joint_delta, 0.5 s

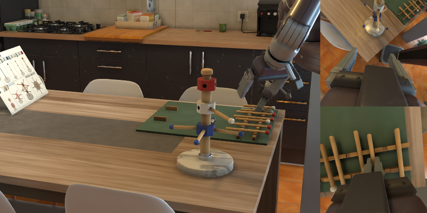R joints 106 76 26 71 -86 -24 17, 39 -598 776, 35 -24 -91, -57 -82 0, 11. L joints 19 19 42 81 -135 -58 44, 452 180 1099, 5 -62 -79, -100 -8 0, 94. Torso joints 848. Base. Camera 1072 1366 1445, -26 -92 -29, -96 27 -1

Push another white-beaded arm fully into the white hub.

R468401505638452499547489 L500501499499500499501500 B500500500
